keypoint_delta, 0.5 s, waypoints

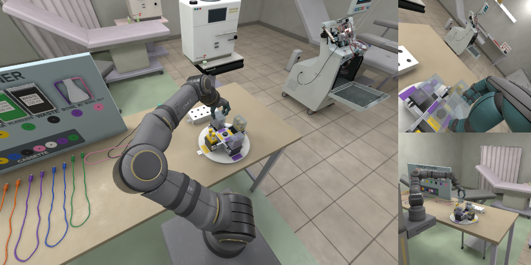R 84 470 507, 0 100 1, 87 0 49, 31, tips 13 18 104, 17 61 105, 4 62 105. Base. Camera 672, 0 75 66, 100 0 0

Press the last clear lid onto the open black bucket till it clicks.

R475508473513500506487500492t501515497i500489498m500495499 B500500500
